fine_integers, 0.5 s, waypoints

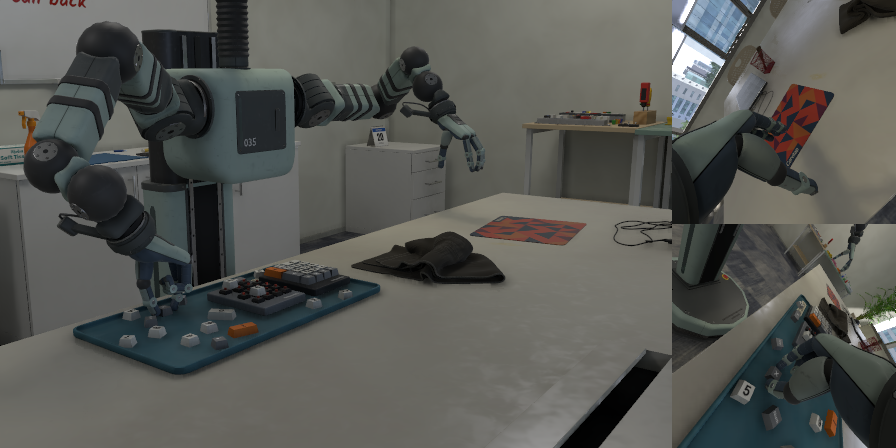R 383 -465 16, 0 1 -100, 4 100 1, 9, tips 13 24 104, 13 55 105, 5 37 62, -8 34 55. L 377 377 128, 1 0 -100, -100 8 -1, 77, tips 12 6 104, 17 -82 106, 4 -85 105, -11 -85 102. Base. Camera 1171 -1070 334, -61 77 -20, 78 62 -1
38251,-46523,1597,591,31382,159,886,1282,2419,10381,1310,5468,10490,544,3662,6162,-848,3367,5473,37704,37738,12815,-21279,23078,-93,7665,1229,598,10425,1742,-8175,10645,351,-8479,10499,-1072,-8489,10247,0,0,0

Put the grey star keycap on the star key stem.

38248,-46536,1554,592,31382,166,186,1318,2955,10351,1342,5115,10398,550,3665,5586,-847,3470,5020,37708,37796,12792,-21168,23141,-129,7691,1237,646,10446,1778,-8505,10530,366,-8478,10515,-1127,-8449,10225,12,-56,0
